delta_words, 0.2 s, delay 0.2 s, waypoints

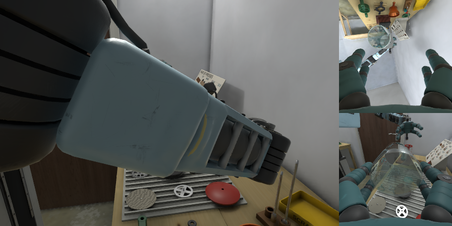R 23 168 464, -45 8 89, 89 -7 46, 81, tips 19 -47 131, 19 50 131, -19 51 131, -19 -48 132. L -60 115 782, 43 28 -86, 90 -16 39, 110, tips 19 63 131, 19 -63 131, -19 -62 131, -19 63 131. Base. Camera 1201, 0 32 95, 100 1 0

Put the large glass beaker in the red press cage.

R right 2 down 2 away 113 tipaway 13 tipleft 12 close 15t499524498i500463496m500462496r500535496 L right 0 tipaway 0 close 1r500500500 B500500500
